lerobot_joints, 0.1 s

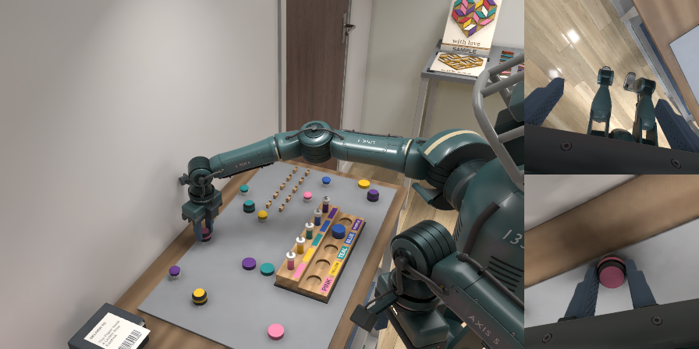R joints 88 46 -109 40 -78 74 -135, 576 -507 32, 4 -5 -100, -79 -61 0, 33. L joints 117 43 -88 111 116 -101 71, 376 153 287, 0 0 -100, 0 -100 0, 110. Torso joints 383. Base. Camera 678 528 913, -21 -80 -56, -96 27 -3
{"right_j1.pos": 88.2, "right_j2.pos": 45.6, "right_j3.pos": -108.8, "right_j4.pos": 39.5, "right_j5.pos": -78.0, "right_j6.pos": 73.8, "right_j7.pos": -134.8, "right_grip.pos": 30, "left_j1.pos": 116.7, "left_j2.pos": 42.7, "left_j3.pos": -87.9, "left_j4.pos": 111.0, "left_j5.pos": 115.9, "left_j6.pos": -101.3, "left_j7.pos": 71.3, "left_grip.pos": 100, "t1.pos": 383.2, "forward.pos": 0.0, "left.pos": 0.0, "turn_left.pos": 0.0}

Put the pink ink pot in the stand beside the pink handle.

{"right_j1.pos": 91.0, "right_j2.pos": 46.8, "right_j3.pos": -108.8, "right_j4.pos": 41.8, "right_j5.pos": -78.8, "right_j6.pos": 75.9, "right_j7.pos": -133.7, "right_grip.pos": 0, "left_j1.pos": 116.7, "left_j2.pos": 42.8, "left_j3.pos": -87.8, "left_j4.pos": 111.1, "left_j5.pos": 116.0, "left_j6.pos": -101.3, "left_j7.pos": 71.4, "left_grip.pos": 100, "t1.pos": 383.2, "forward.pos": -0.2, "left.pos": -0.2, "turn_left.pos": 0.0}
